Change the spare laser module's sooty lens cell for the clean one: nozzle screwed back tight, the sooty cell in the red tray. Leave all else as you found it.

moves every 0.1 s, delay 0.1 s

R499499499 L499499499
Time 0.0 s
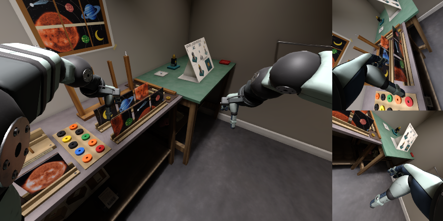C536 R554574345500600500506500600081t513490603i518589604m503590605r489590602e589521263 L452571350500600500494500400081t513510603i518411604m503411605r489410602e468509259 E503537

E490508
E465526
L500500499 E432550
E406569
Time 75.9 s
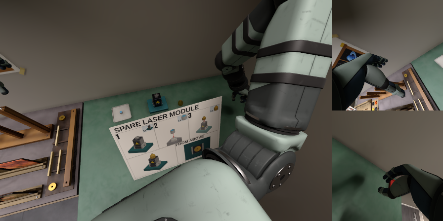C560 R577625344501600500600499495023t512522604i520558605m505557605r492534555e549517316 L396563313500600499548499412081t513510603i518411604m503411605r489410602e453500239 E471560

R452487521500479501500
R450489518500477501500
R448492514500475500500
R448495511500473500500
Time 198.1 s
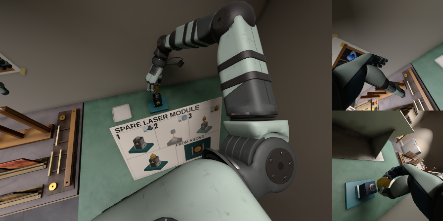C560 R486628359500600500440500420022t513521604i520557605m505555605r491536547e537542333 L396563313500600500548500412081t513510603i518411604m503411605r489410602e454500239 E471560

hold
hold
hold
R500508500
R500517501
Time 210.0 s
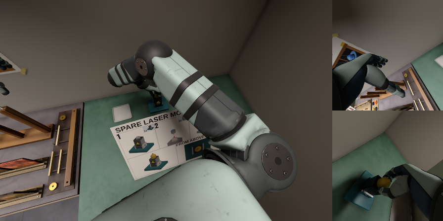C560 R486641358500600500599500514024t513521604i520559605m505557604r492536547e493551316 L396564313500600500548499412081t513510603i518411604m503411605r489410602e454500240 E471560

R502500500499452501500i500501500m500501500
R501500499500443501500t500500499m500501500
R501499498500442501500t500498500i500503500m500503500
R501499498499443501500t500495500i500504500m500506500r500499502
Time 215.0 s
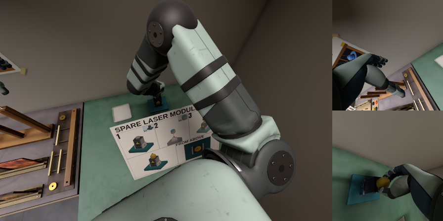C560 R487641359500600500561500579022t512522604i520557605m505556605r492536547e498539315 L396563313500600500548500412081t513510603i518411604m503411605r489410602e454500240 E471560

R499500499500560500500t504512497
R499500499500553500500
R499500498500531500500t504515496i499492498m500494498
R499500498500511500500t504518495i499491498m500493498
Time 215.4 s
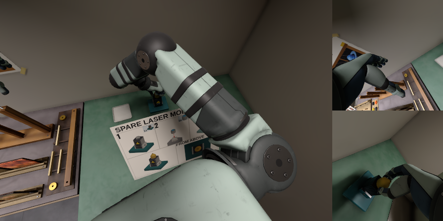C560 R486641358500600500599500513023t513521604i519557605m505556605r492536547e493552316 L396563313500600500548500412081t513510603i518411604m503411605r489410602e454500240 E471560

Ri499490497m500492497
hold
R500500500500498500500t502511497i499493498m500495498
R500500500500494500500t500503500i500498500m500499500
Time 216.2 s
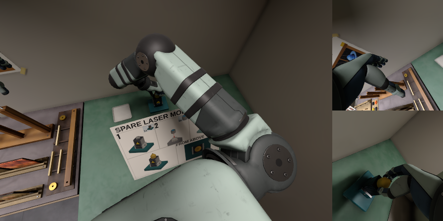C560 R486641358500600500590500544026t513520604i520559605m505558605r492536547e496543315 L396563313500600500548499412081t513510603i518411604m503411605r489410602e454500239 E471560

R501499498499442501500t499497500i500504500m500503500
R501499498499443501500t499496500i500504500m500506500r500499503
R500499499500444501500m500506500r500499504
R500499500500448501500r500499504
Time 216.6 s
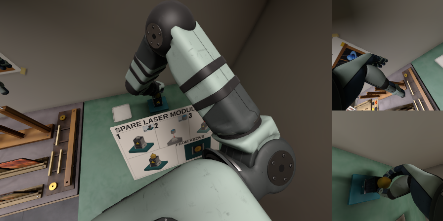C560 R486641358501600499524501597033t513517604i520563605m505562605r492535549e505531315 L396563313500600500548499412081t513510603i518411604m503411605r489410602e454500240 E471560

R500499500500451501500m500501500r500499505
R501499500500452501500t500499500m500499500r500499504
R501499500500453501500r500499503
R501499501499453501500r500500502
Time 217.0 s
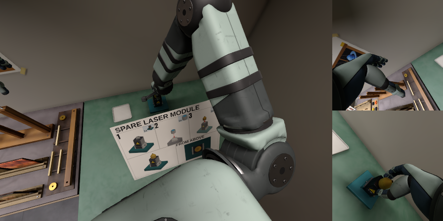C560 R486641358501600500453500588036t512515604i520564605m505564605r492534554e522528322 L396563313500600500548499412081t513510603i518411604m503411605r489410602e454500239 E471560

R500499501499449501500
R500499501500445502500
R500499501500443502500
R501499501500441501500
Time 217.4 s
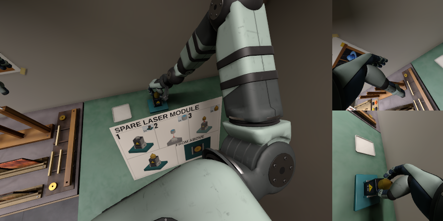C560 R486641358500600500405500532036t512515604i520564605m505564605r492534555e534533329 L396563313500600500548500412081t513510603i518411604m503411605r489410602e453500239 E471560

R501499500500441500500
R500500499499442500500
R500500499499442500500
R501500500500449500500
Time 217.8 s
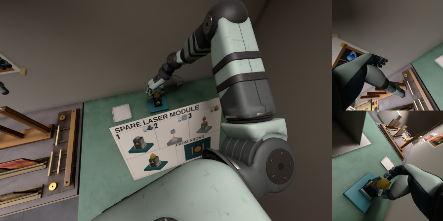C560 R486640359500600500415500448036t512515604i520564605m505564605r492534555e529546333 L396563313500600500548500412081t513510603i518411604m503411605r489410602e454500239 E471560

R501500499500470500500
hold
hold
hold
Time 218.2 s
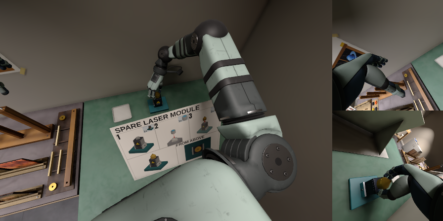C560 R486641359500600500440500420036t512515604i520564605m505564605r492534555e527552334 L396563313500600500548499412081t513510603i518411604m503411605r489410602e454500239 E471560

hold
R500499499t500501500i500499500m500499500
Rt500504500i500496500m500496500
Rt500505500i500495500m500495500
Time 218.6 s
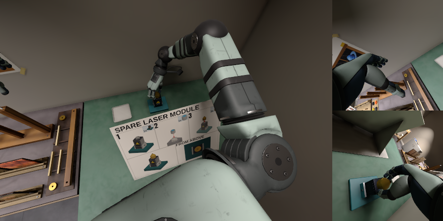C560 R486641359500600500440500420035t512516604i520563605m505563605r492534555e527552334 L396563313500600500548499412081t513510603i518411604m503411605r489410602e454500239 E471560

Rt500505500i500495500m500495500
Rt500502500i500498500m500498500
Rt501505499i500498499m500498499r500500499
Rt501512497i499495499m500495498r500500498
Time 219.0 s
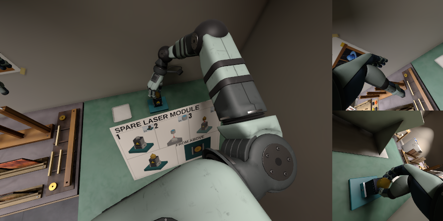C560 R486641359500600500439500420024t513521604i520558605m505557605r492534554e527552334 L396563313500600500548499412081t513510603i518411604m503411605r489410602e454500239 E471560

Rt502519495i499492498m500492497
Ri499492498r500500498
R500499498500517500500t501519495i499490498m500492498r500500498
R499499497500541500500r500500498
R499499497501556499500t502519494r500500498e518466492
R500499497501559499500t503519494r500500498
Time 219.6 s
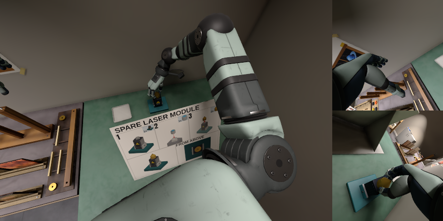C560 R486641359500600500414500449022t511521604i520556605m505556605r492534552e531542332 L396563313500600499548499412081t513510603i518411604m503411605r489410602e454500239 E471560

R500500497500560499500t503515496i499494498m500495498r500500498
R499500497500560499500t504511498i499496499m500496499r500500498
R499500497500557499500t504508498i499498499m500497499r500501498
R500500497501553499500t504507498m500498499r500501498
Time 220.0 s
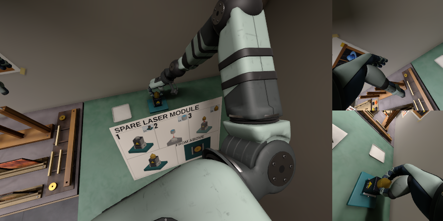C560 R486641359500600500406500534023t510521604i520556605m505557605r492534549e533531327 L396563313500600499548499412081t513510603i518411604m503411605r489410602e453500239 E471560

R500500497501552499500t504507499
R500500497500549499500t504510498i499495499m500495498r500501499
R500500497500546499500t504516496i499491498m500491497
R500501498501547499500t504518495i499490498m500490497
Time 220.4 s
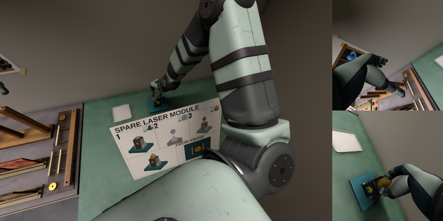C560 R486640359500600499454501589023t512522604i520558605m505558605r492535548e519528321 L396563313500600499548499412081t513510603i518411604m503411605r489410602e454500239 E471560

R500501498501549499500
R500500498500552499500i498490497
R500501498500556499500t502517495
R500501498501559499500t501516495
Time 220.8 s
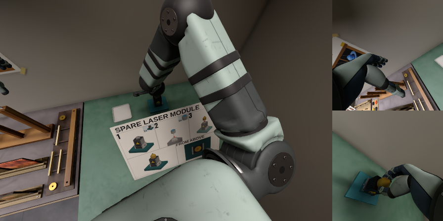C560 R486640359499600500525501597022t514523604i520557605m505557605r492536548e503533315 L396563313500600500548500412081t513510603i518411604m503411605r489410602e454500240 E471560

R501500498501561499500
R501500498500560499500t501515495i499491498m500492497r500501499
R501500498500560499500t501516495
R501500497500548499500t501517495
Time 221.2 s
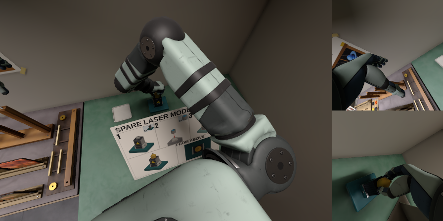C560 R487641358500600500591500541022t513522604i520557605m505557605r492536547e495547316 L396563313500600500548499412081t513510603i518411604m503411605r489410602e454500239 E471560

R500500497500525500500m500492497
hold
hold
Rt501515496m500493498
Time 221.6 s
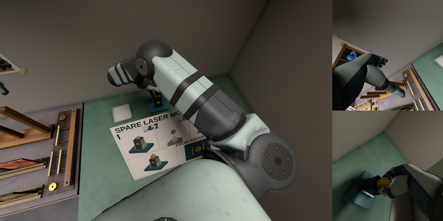C560 R486641358500600500600500508022t514522604i521557605m505557605r492537547e493553315 L396563313500600500548499412081t513510603i518411604m503411605r489410602e454500239 E471560

R501500498499497500500t500508498i499495499m500496499
R501500498499492500500t500501500i500499500m500499500
R501500498500480500500t500499500i500501500m500501500
R502500498500460501500
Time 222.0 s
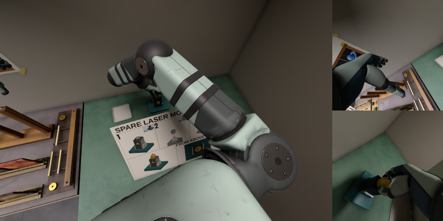C560 R486641358500600500599500516024t515521604i521558605m505557605r492537547e494550315 L396563313500600500548499412081t513510603i518411604m503411605r489410602e454500239 E471560

R501500499499446501500t499500500i500501500m500501500
R501499499499443501500t499500500i500501500m500501500
R500499499500442501500t499496500i500504500m500504500
R500499499500442501500t499495500i499505500m500506500r500499504
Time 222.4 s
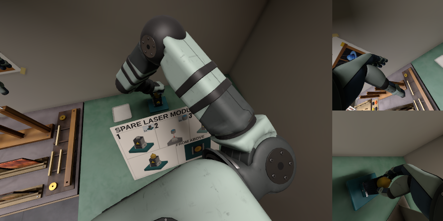C560 R486641358500600499559500580027t514520605i521560606m505559605r492537547e501535315 L396563313500600500548499412081t513510603i518411604m503411605r489410602e454500239 E471560

R500499499499444501500
R501499500500448501500i499501500m500502500r500499504
R501499500500451502500r500499504
R500499500500453502500r500499504
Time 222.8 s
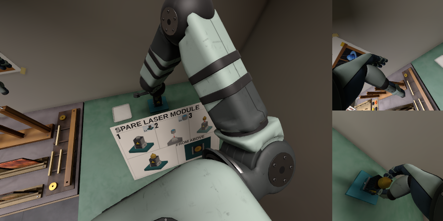C560 R486641358501600500483500599036t513515605i520564606m505564605r492535551e515528319 L396563313500600500548499412081t513510603i518411604m503411605r489410602e454500240 E471560

R500499501500454501500r500499504
R500499501500451501500
R500498501499448501500r500499501
R500499501499445501500
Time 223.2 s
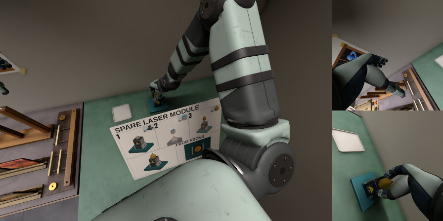C560 R486641358501600500423500563036t513515605i520564606m505564605r492534555e531530326 L396563313500600500548500412081t513510603i518411604m503411605r489410602e453500239 E471560

R500499500500443501500
R501499500500441501500
R501499500500441501500
R500500500499442501500
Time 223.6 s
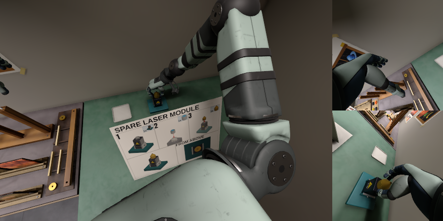C560 R486640359500600500401500484036t513515605i520564606m505564605r492534555e532539331 L396563313500600500548500412081t513510603i518411604m503411605r489410602e453500239 E471560

R500500500499442500500
R501500499500453500500
R502499498500475500500
R501499498
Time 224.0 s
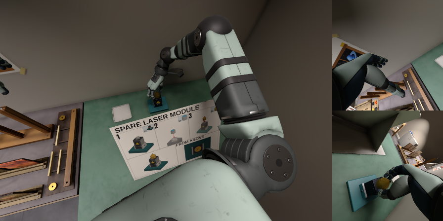C560 R486641359500600500439500421036t513515605i520564606m505564605r492534555e527551334 L396563313500600499548499412081t513510603i518411604m503411605r489410602e454500239 E471560

hold
hold
hold
Rt500502500i500498500m500499500
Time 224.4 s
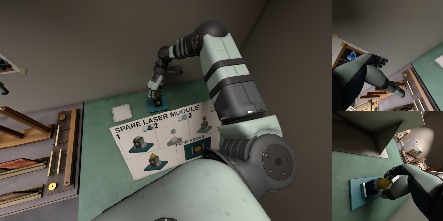C560 R486641359500600500440500420036t513515605i520564606m505564605r492534555e527552335 L396563313500600500548500412081t513510603i518411604m503411605r489410602e454500239 E471560

Rt500505500i500494500m500495500
hold
Rt500505500i500495500m500495500
Rt500502500i500498500m500499500
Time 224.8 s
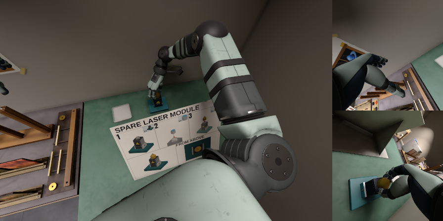C560 R486641359500600500440500420028t513519605i520559606m505560605r492534555e527552334 L396563313500600500548499412081t513510603i518411604m503411605r489410602e454500239 E471560

Rt500508498i499496499m500497499r500500499
Rt501515496i499492498m500494498r500500497
R500499498t502519494i499490497m500492497
R500499498500503500500
R499499497500522500500t502519494i499489497m500492497r500500498
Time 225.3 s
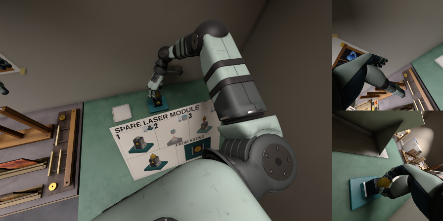C560 R486641359500600500438500421023t512521604i520557605m505557605r492534552e527551334 L396563313500600499548499412081t513510603i518411604m503411605r489410602e454500239 E471560

R499499497500545500500t502513497i499492498m500494498r500500498
R500499497501556499500t502516496i499492498r500500498
R500499497501559499500t503518495i498491498m499494498r500500498e516469490
R499499497500560499500t504521494m499493498r500500498
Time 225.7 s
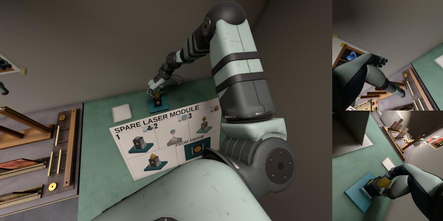C560 R486641359500600500404500473023t511521604i520556605m506557604r492534550e531541332 L396563313500600500548499412081t513510603i518411604m503411605r489410602e453500239 E471560

R499500497500560499500r500501498
R500500498500556499500t505520494
R500500498501553499500t505517495i499492498r500501499
R500500498501551499500t505515496i499492498m500494498r500501499
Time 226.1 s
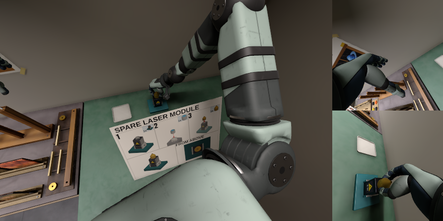C560 R486641359500600499422501563023t512521604i520556605m505557605r492535548e530530326 L396563313500600499548499412081t513510603i518411604m503411605r489410602e453500239 E471560

R500500497501549499500t504513497i499493498
R500501497500547499500t503511497i499494498m500495498r500501499
R501501497500548499500
R501500498500549499500t502512497i499492498m500493498
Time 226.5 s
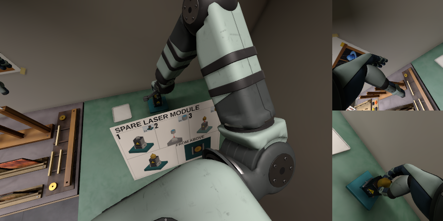C560 R486641358500600499482501598023t514522604i520558605m505558605r492536547e513529318 L396563313500600500548499412081t513510603i518411604m503411605r489410602e454500239 E471560

R501500498501552499500t502516495i499489497m500491497
R501501498501556499500t501517495i499488497m500490497
R501500498501559499500t501518495
R501500498500561499500
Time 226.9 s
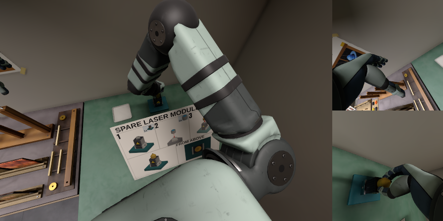C560 R486641359499600500559500581023t514522604i521557605m505557605r492536547e500537315 L396563313500600500548500412081t513510603i518411604m503411605r489410602e454500239 E471560

R501500498500560499500
R501500498500559499500
R500500497500544500500t501517495i498491497m499493497
R500500496500520500500t500515496i498492498m500494498
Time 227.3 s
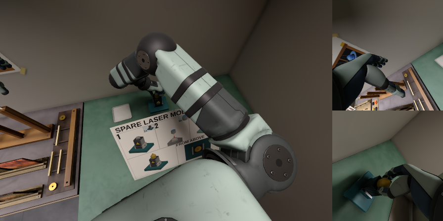C560 R486641358500600501599500513023t514522604i520556605m505557605r492536547e493551316 L396563313500600500548499412081t513510603i518411604m503411605r489410602e454500239 E471560

R500500496499504500500t500513496i499493498
Rt500514496i499491498m500493498
R501500497t500515496
Rt500516495m499492497
R501500497500496500500t500508498i499495499m500496499
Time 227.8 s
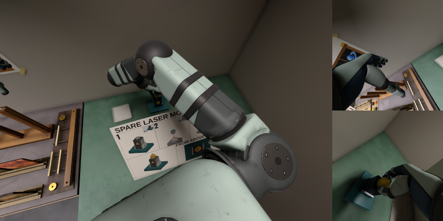C560 R486641358500600500600500508023t514522604i521557605m506557605r492536547e493553315 L396563313500600500548499412081t513510603i518411604m503411605r489410602e454500239 E471560

R501500497500491500500t500499500i500500499m501500500
R501500498499476500500i500501500m500501500
R501500498499456500500t499499500m500501500
R501499499499444501500i500501500m500501500
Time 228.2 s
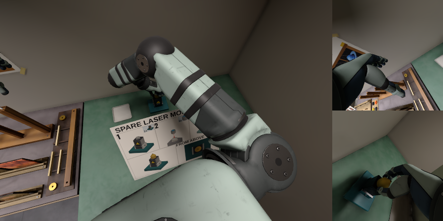C560 R486641358501600500595499532026t515520604i521559605m506558605r492536547e495546315 L396563313500600500548499412081t513510603i518411604m503411605r489410602e454500239 E471560

R501499499499442501500t499499500i500501500m500502500
R501499499499442501500t499495500i500505500m500506500r500500501
R500500499499442501500i499505500m500505500r500499504
R500500499500445502500m500503500r500498505e532482512
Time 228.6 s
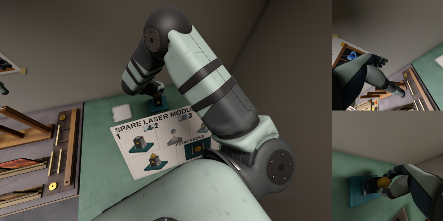C560 R486641358501600499537500593032t514517604i521562606m506562605r492536547e503533315 L396563313500600500548499412081t513510603i518411604m503411605r489410602e454500240 E471560

R500499499500448502500t499499500i499501500r500498506
R501499500500452501500i500499500
R501499500500453501500r500500503
R500498500500454501500r500500502
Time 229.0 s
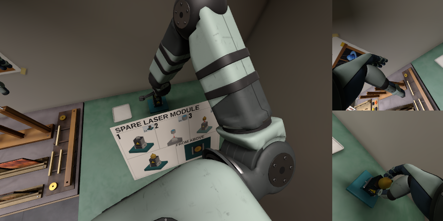C560 R486642358501600500463501593036t513515604i520564606m506564605r492534554e521528322 L396564313500600500548499412081t513510603i518411604m503411605r489410602e454500240 E471560

R500498501499451501500
R500499501499447501500
R500499501500444502500
R500499501500443502500
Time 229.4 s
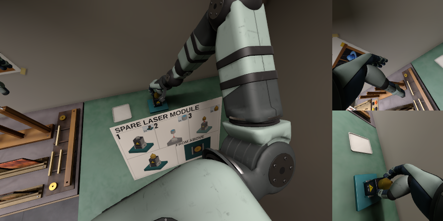C560 R486641358501600500410501543036t513515604i520564606m506564605r492534555e534533328 L396564313500600500548500412081t513510603i518411604m503411605r489410602e453500239 E471560

R500499500499441501500
R500499500499441500500
R501499500500442501500
R501500499500442501500
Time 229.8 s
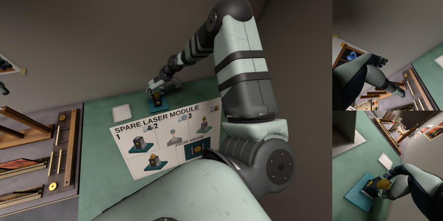C560 R486641359500600500405500469036t513515604i520564606m506564605r492534555e532541332 L396564313500600500548500412081t513510603i518411604m503411605r489410602e453500239 E471560

R501500499500457500500
R501500499500481499500
hold
R501499497500500500500
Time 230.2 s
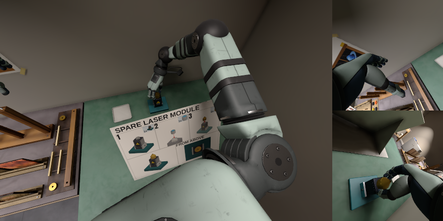C560 R486641359500600500440500420036t513515604i520564606m506564605r492534555e527552334 L396564313500600499548499412081t513510603i518411604m503411605r489410602e454500239 E471560

Ri500499500
R500499499t500504500i500495500m500496500
Rt500505500i500494500m500495500
Ri500494500m500495500
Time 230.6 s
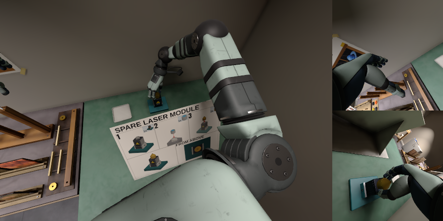C560 R486641359500600500440500420032t513517604i520561606m506562605r492534555e527552335 L396563313500600500548500412081t513510603i518411604m503411605r489410602e454500239 E471560

Rt500504500m500496500
Rt500504499i499497499m499498499
Rt501510497i499494498m499496498r500500498
Rt501511497
Rt501512497i499493498m500496499r500500497
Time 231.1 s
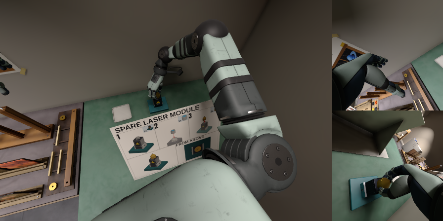C560 R486641359500600500440500420024t513521604i520557605m505557604r492534554e527552334 L396564313500600500548499412081t513510603i518411604m503411605r489410602e454500239 E471560

R500499498500515500500t501512497
R499499498500539500500t501513497i499492498m500495499r500500498
R500499498500555500500r500500498
R500499497500559499500t502514497r500500498
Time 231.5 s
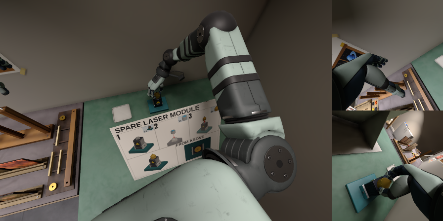C560 R486641359500600500409500458023t512521604i520556605m505556604r492534551e531543332 L396563313500600500548499412081t513510603i518411604m503411605r489410602e454500239 E471560

R499499497500559499500t503517496i498492498m500495498r500500498
R499499497501559499500t504518495i498491498m500493498r500500498e507476489
R500500497501557499500t505519495r500501498
R500500497500554499500
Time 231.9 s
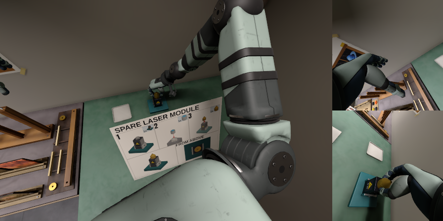C560 R486641359500600500409500542022t511522604i520556605m505557605r492534549e534532328 L396563313500600499548499412081t513510603i518411604m503411605r489410602e453500239 E471560

R500500497500551499500t505518495i499490497r500501499
R500500497500548499500t504514496i499491498m500493498r500501499
R500501497500546499500t503511497i499492498m500495498
R500501497500547499500t503508498i498493498m500496498r500501499
